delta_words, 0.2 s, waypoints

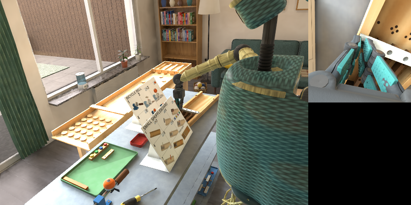R 130 864 1637, 0 100 -1, 86 0 -51, 8. Base. Camera 928, -4 44 90, 100 8 0

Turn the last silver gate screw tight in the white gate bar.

R left 4 away 5 cw 25 close 8 B500500500
